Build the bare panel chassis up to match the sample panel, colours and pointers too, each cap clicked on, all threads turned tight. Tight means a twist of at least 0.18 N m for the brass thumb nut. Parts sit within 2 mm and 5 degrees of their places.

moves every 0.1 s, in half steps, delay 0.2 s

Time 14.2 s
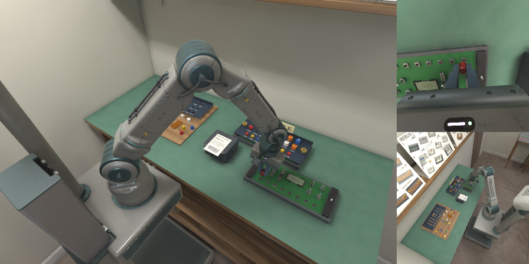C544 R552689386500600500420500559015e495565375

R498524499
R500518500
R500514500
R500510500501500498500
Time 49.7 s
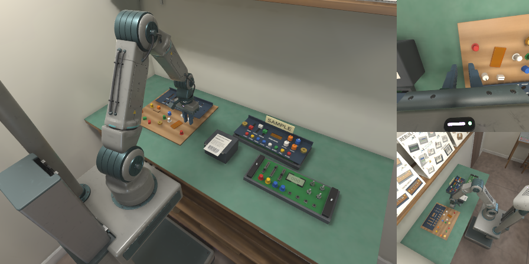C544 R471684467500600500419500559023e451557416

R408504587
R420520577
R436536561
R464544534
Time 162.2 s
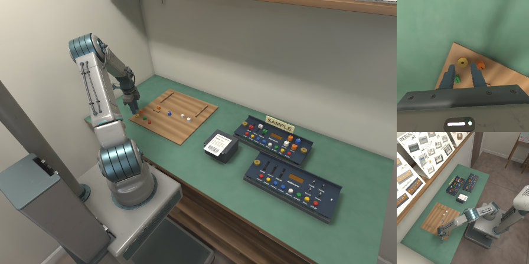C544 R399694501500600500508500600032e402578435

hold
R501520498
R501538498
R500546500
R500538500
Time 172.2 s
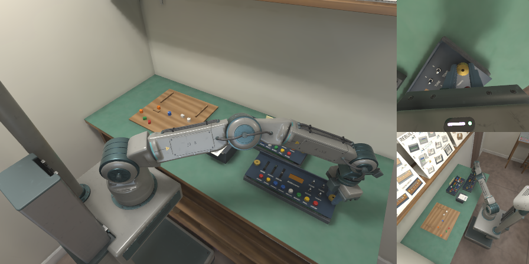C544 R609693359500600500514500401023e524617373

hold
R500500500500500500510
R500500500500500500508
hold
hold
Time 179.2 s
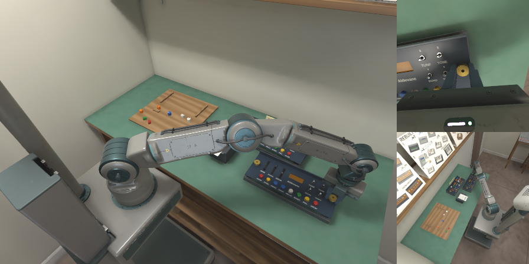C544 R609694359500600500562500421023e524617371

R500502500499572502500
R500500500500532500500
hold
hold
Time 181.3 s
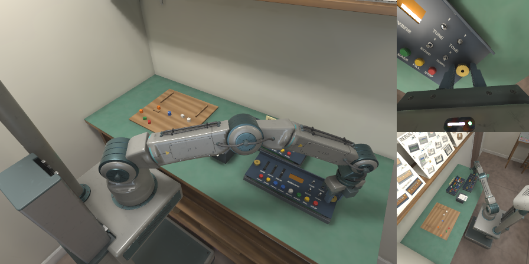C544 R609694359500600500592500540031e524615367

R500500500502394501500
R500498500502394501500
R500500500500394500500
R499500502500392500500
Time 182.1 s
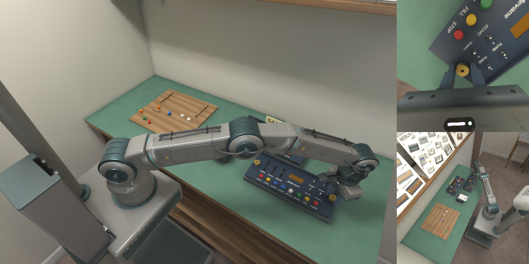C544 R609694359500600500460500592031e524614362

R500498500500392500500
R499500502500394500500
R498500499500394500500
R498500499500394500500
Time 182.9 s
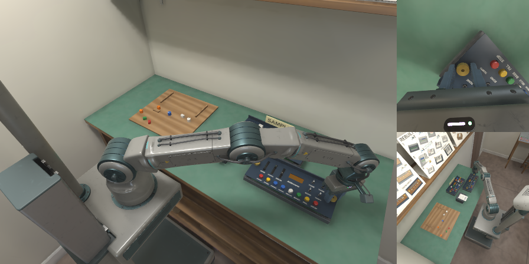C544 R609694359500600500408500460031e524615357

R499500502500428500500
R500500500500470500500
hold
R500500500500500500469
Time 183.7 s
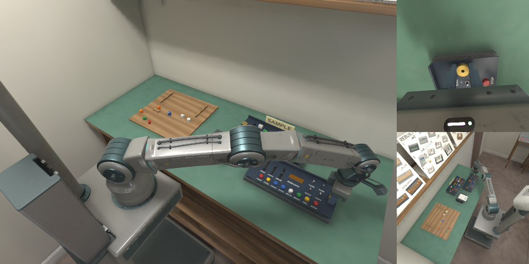C544 R609694359499600500440500420023e524616356

R499500502500536500500
R499500502500576500500
R500500500500600500500
R500500500500606500500
R500500500497608501500
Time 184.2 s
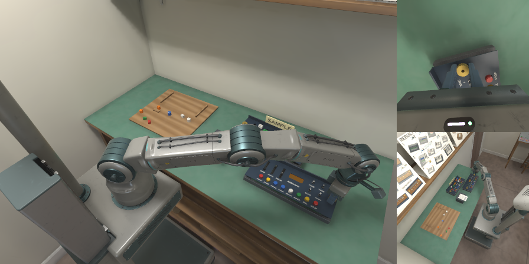C544 R609694359500600500416500446023e524615357

R500500500497608501500
R499500502499608502500
R499500502499606502500
R499500502499606502500
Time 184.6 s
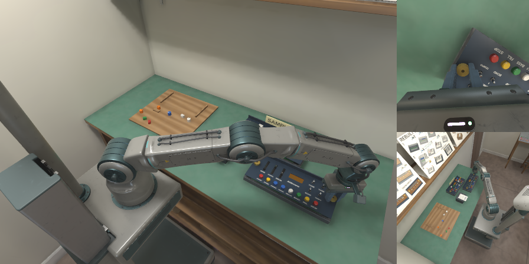C544 R609694359500600500402500522023e524614360

R500500500499608502500
R500500500499608502500
R500500500499606502500
R500500500499606502500
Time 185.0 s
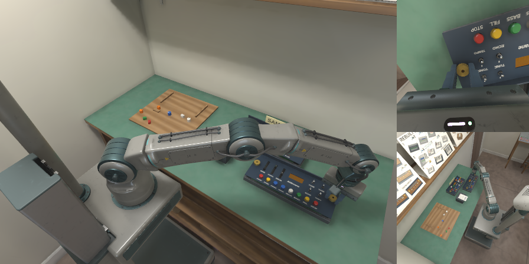C544 R609694359500600500447500585023e524614362

R500500500499608502500
R500500500499608502500
R500502500499606502500
R500502500499606502500
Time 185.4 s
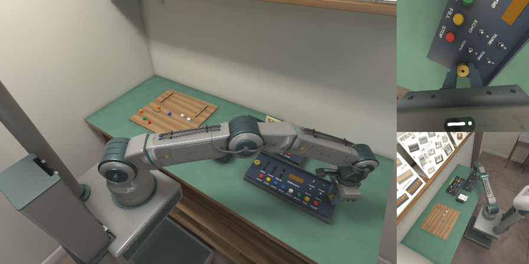C544 R609694359500600500522500598023e524615365

R500502500497608501500
R500502500497608501500
R500502500497606501500
R500502500499606502500
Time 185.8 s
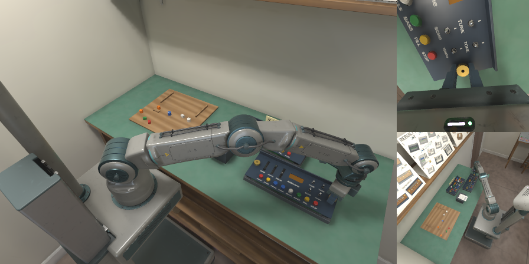C544 R609694359500600500585500553023e524615367

R500502500499608502500
R500502500499608502500
R500502500499606502500
R500502500499606502500
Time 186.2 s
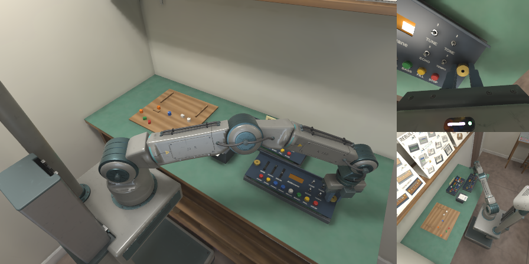C544 R609694359500600500598500478023e524616369

R500502500499608502500
R500502500499608502500
R500502500499604502500
R500502500499572502500
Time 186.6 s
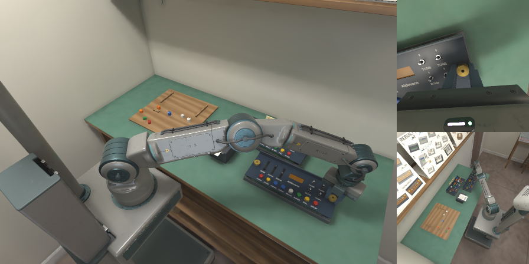C544 R609694359500600500553500415023e524617371

R500502500499530502500
hold
hold
R500502500500500500510
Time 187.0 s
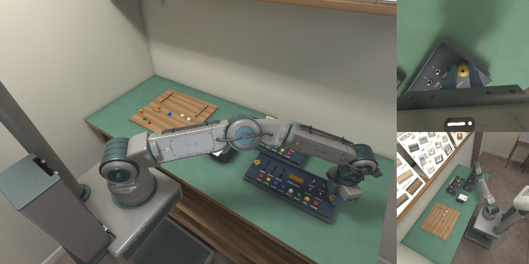C544 R609694359500600500514500401023e524618372

R500502500500500500508
hold
hold
R498500499500482500500
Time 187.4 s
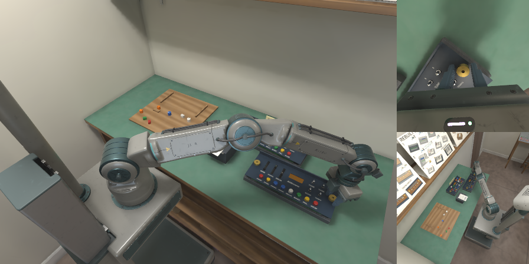C544 R609694359500600500514500401031e524617372

R500500500500442500500
R500500500500410500500
R500500500500396500500
R500498500500392500500
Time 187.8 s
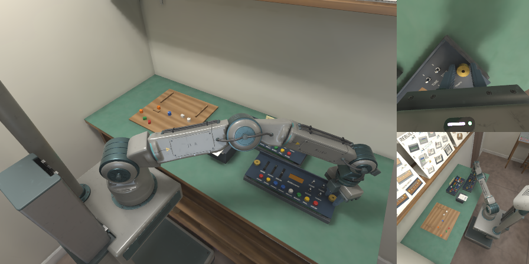C544 R609694359500600500540500408031e524617371

R500500500500392500500
R500500500502394501500
R500500500502394501500
R500500500500392500500
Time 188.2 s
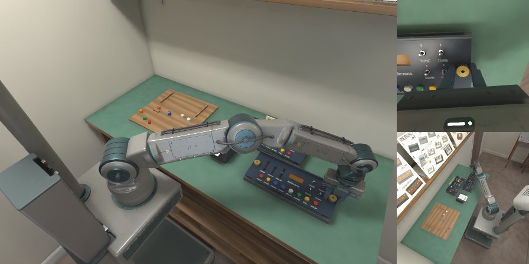C544 R609694359500600499593500463031e524616369

R500500500501392498500
R500500500503394499500
R498500499502394501500
R499500502500392500500e501500498
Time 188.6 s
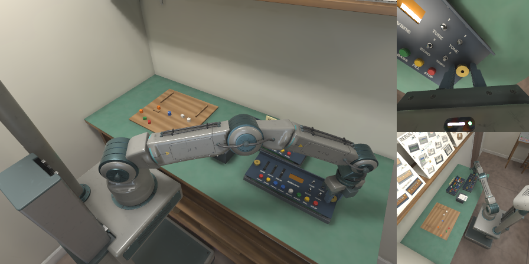C544 R609694359500600500592500540031e524615366

R499498502500392500500
R500500500500394500500
R499500497500394500500
R498500499500392500500
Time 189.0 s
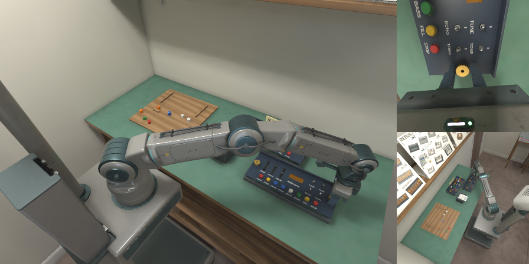C544 R609694359500600500537500593031e524615365

R499500502500392500500
R500500500502394501500
R500498500503394499500
R499500502501392498500
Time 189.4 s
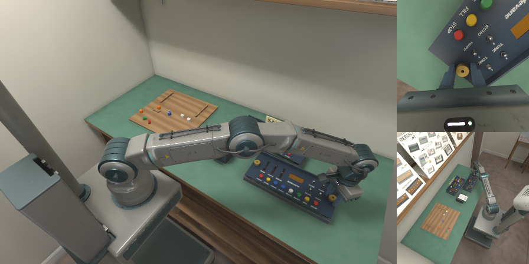C544 R609694359500600500460500592031e524615363

R499500502500392500500
R502500501500394500500
R502500501501394498500
R500500500501392498500
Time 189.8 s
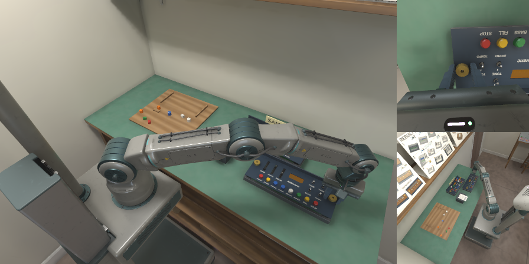C544 R609694359500600500407500537031e524615360

R498498499500392500500
R500500500500394500500
R500500500502394501500
R500500500502410501500
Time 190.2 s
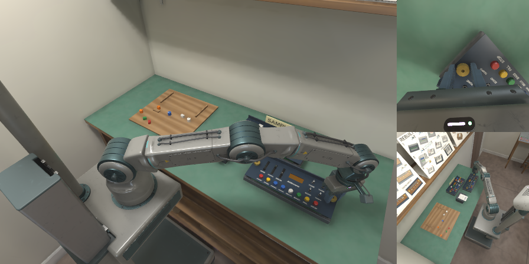C544 R609694359500600500408500460031e524615358

R500500500500450500500
R499500502501484498500
hold
R500500500500500500469
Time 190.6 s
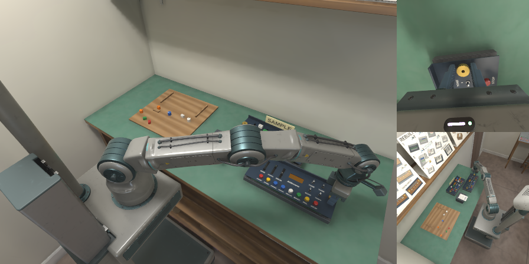C544 R609694359500600500440500420031e524615357

hold
hold
hold
R500500500500516500500
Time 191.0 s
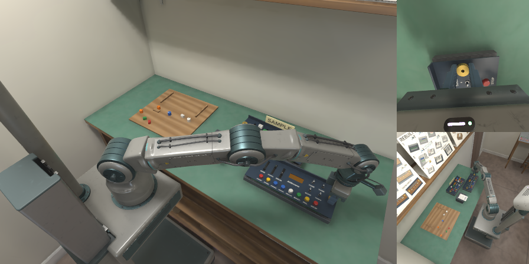C544 R609694359500600500440500420023e524615357

R500500500500556500500
R500500500499592502500
R500500500499606502500
R500500500499608502500
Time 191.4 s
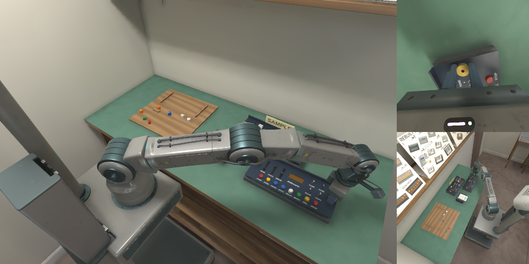C544 R609694359500600500416500446023e524615358

R500500500499608502500
R500500500499606502500
R500500500499606502500
R500500500499608502500
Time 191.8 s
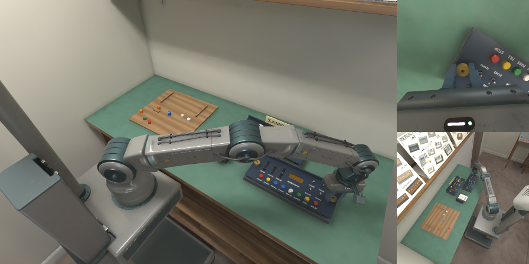C544 R609694359501600501402500522023e524614360

R500500500499608502500
R500500500499606502500
R500500500499606502500
R500500500499608502500
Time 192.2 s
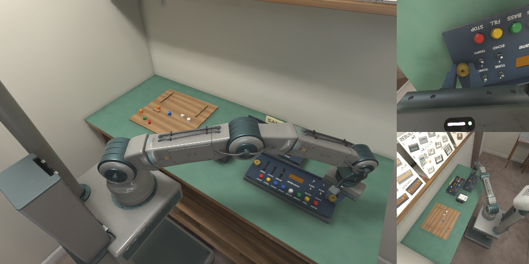C544 R609694359501600500446500584023e524614363

R500500500499608502500
R500500500499608502500
R500500500499606502500
R500502500499606502500
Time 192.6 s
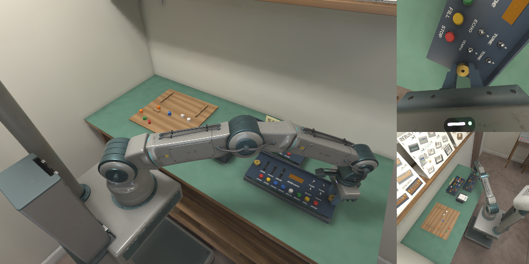C544 R609694359500600500522500598023e524615365

R500502500499608502500
R500502500499608502500
R500502500499606502500
R500502500499606502500
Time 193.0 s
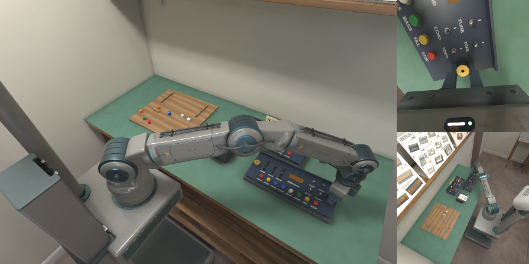C544 R609694359500600500585500553023e524616367

R500502500499608502500
R500502500497608501500
R500502500497608501500
R500502500499606502500
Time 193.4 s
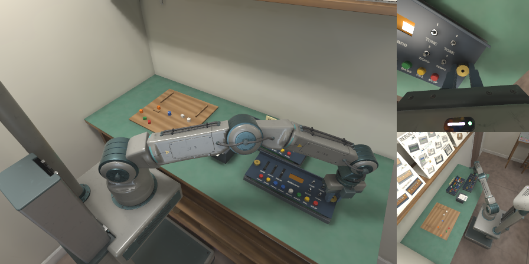C544 R609694359500600500598500478023e524616369

R500502500499606502500
R500502500499608502500
R500502500499608502500
R500502500499592502500
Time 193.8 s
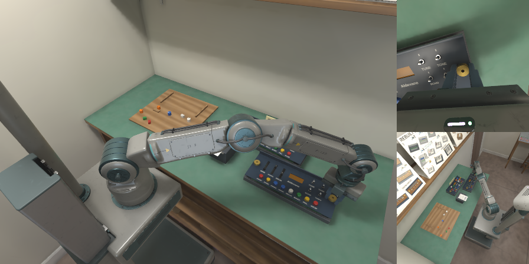C544 R609694359500600500554500416023e524617371

R500502500500552500500
hold
hold
R500502500500500500510
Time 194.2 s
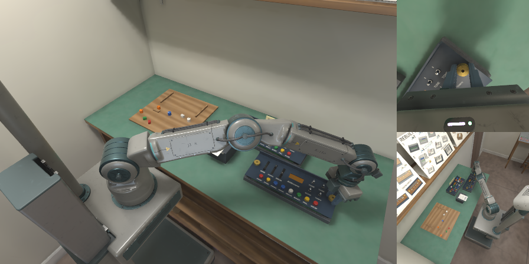C544 R609694359500600500514500401023e524618372

R500502500500500500508
R500502500500496500500
R500502500500464500500
R500502500500422500500
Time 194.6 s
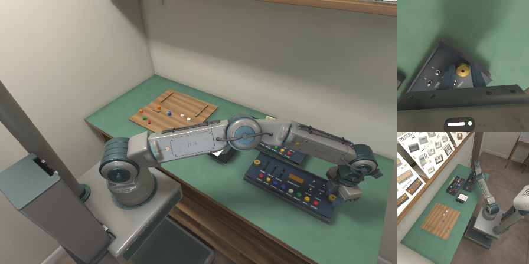C544 R609694359500600500515500401031e524618372

R502502501500398500500
R502502501500394500500
R501502503502392501500
R498502499502392501500
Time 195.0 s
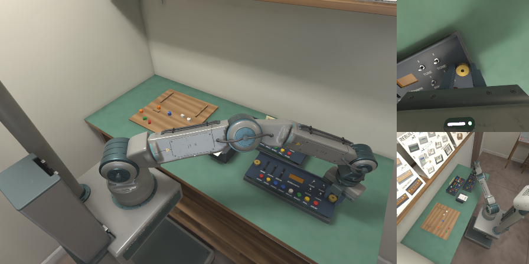C544 R609694359500600499572499430031e524617371

R500502500502392501500
R501502503502394501500
R500502504502392501500
R498502504502392501500
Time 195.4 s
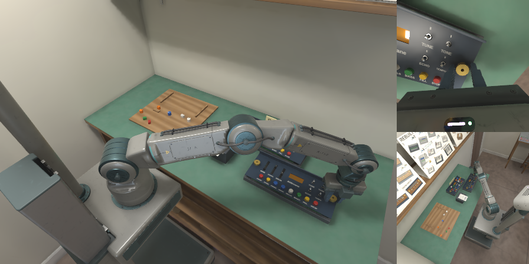C544 R609694358500600500600500501031e524617368

R499502502502392501500
R499502502502394501500
R497502501500394500500
R497502501500392500500
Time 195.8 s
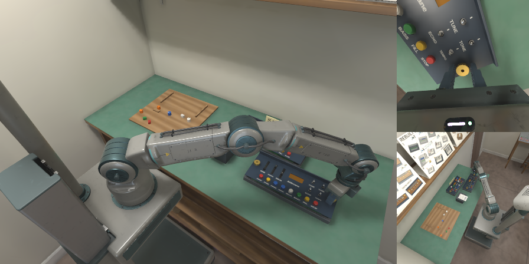C544 R609694359500600500570500572031e524616366

R497502501502392501500
R500502500502392501500
R500502500500392500500
R500502500500394500500
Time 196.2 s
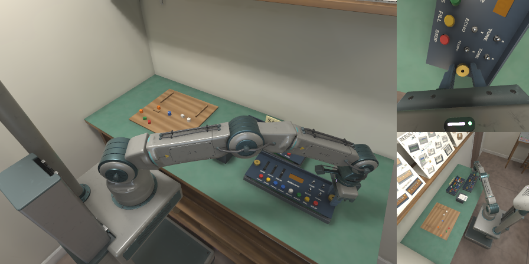C544 R609694359500600500498500600031e524615364

R500502500500394500500
R502502501503392499500
R503502504503392499500
R502502501501392498500
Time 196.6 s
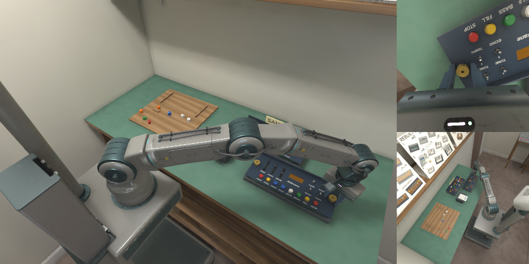C544 R609694359500600500428500570031e524615361

R501502503500392500500
R502502501500392500500
R500502500502394501500
R499502502502394501500
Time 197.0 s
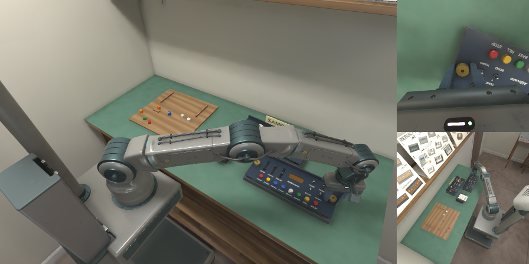C544 R609694359500600500400500498031e524615359

R499502502500392500500
R499502502501394498500
R499502502502428501500
R499502502502470501500
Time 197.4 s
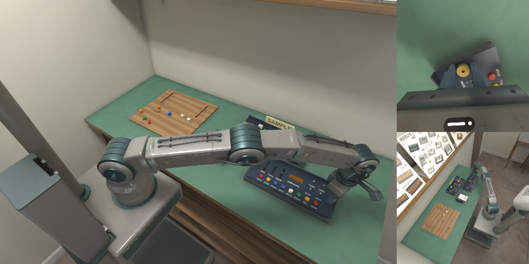C544 R609695359500600500430500429031e524615357

R500502500500494500500
R500502500500500500469
hold
hold
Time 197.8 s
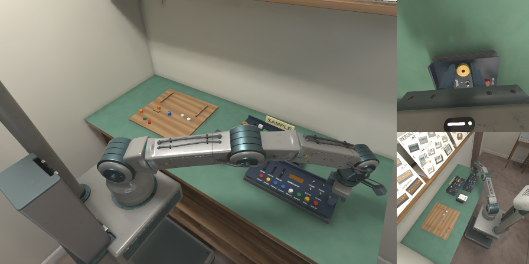C544 R609695359500600500440500420024e524616356

hold
R500502500500504500500
R500502500500538500500
R500502500500580500500
R500502500500604500500
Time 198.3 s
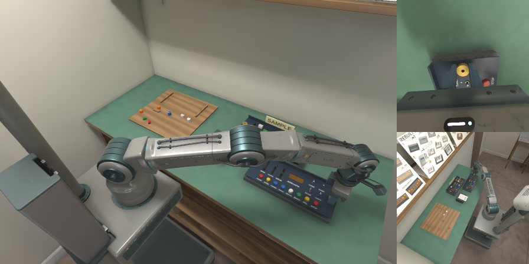C544 R609695359500600500438500422023e524616357

R500502500500612500500
R500502500499612502500
R500502500499612502500
R500502500499612502500
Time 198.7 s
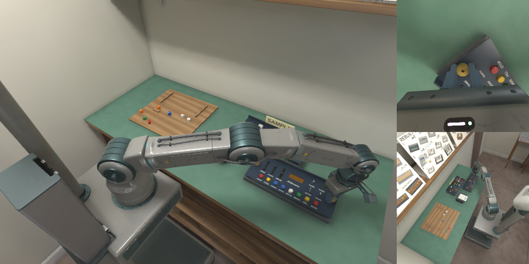C544 R609695359500600500401500484023e524615359

R500502500499612502500
R500502500499612502500
R500502500499612502500
R498502499499612502500
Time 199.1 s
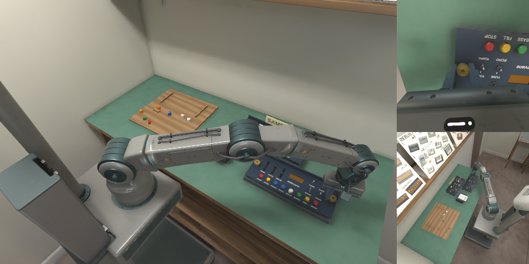C544 R609694359501600500421500561023e524614361

R498502499499610502500
R498504499499610502500
R498504499499612502500
R498504499501612503500
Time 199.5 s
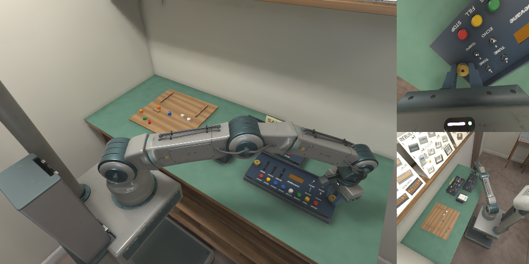C544 R609694359501600500489500599023e524614364

R497504501501610503500
R499504502499610502500
R499504502499610502500
R500504500499612502500
